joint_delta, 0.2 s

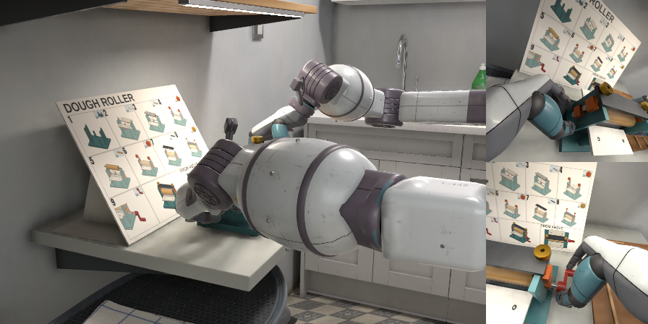R joints 119 25 -74 111 58 -87 100, 716 126 937, -8 39 -92, 97 -17 -16, 38, tips 21 16 153, 21 93 155, 9 56 78. L joints 97 85 -64 107 123 -43 39, 697 368 924, -7 -87 -50, -95 -9 29, 28, tips 21 -34 153, 34 -82 155, 9 -82 154. Torso joints 284. Base. Camera 231 1228 1249, 43 -87 -23, -90 -44 0

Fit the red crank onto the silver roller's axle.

R496502504498503506500485t501516499i502483497m500500500 L500500500501498501502501t501500500i500499500 B500500500
